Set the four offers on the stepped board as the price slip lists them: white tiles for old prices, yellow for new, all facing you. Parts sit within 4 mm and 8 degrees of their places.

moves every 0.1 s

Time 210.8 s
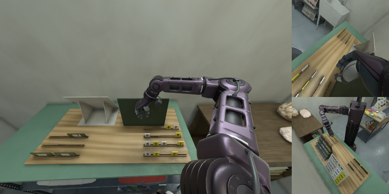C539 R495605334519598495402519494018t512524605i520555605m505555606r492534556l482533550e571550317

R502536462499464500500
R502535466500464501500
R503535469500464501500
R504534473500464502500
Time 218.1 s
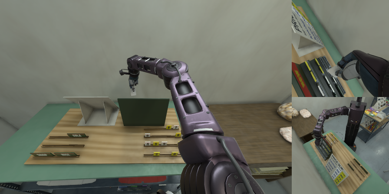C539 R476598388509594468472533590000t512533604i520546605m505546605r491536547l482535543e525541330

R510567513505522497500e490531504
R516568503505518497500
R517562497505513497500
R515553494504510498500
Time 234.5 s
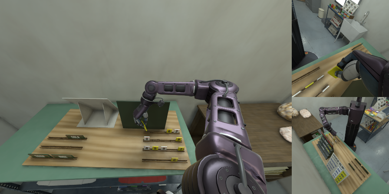C539 R494608325521597487410513459000t513532604i520544606m505545605r492535547l482535543e567554321

R481458534495536500500e497486501
R481458536495535500500
R481459539495536500500
R482464542496536499500
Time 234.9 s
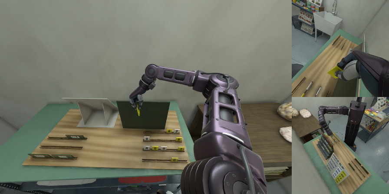C539 R486589341509595470401513511000t513532604i520544606m505545605r492535547l482535543e564549322

R482470545496536497500
R482478547496535494500
R482487547496535492500e469483510
R483499547496535491500
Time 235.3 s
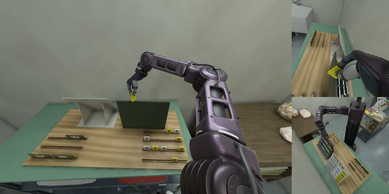C539 R479581360500592462419522554000t513532604i520544606m505545605r492535547l482535543e554544326

R485510544497535490500
R487522540499534489500
R488533536501535489500
R490546529503534488500e468506506
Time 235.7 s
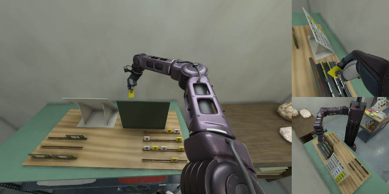C539 R474591375494592460455533583000t513532604i520544606m505545605r492535547l482535543e540542329

R491556523505533488500e468509505
R493563516507531487500
R495565511508528486500
R496561506507522488500
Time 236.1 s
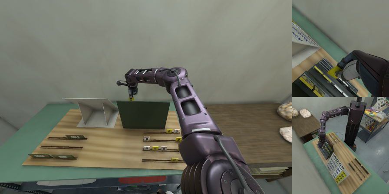C539 R471611382495595469493531595000t513532604i520544606m505545605r492535547l482535543e527547331

R497554502505516490500
R499542500503510493500
R500529499502505496500
R501515498
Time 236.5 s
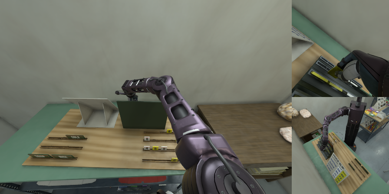C539 R471629383500596473512527596000t513532604i520544606m505545605r492535547l482535543e518556331

hold
hold
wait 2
R499499499
hold
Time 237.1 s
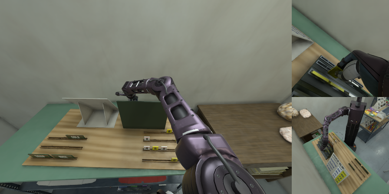C539 R471630383500596474512526596000t513532604i520544606m505545605r492535547l482535543e517557331

R500500501t501509497i499493497m500497498r499501500
R500501503
R500501504501500501500
R500501504
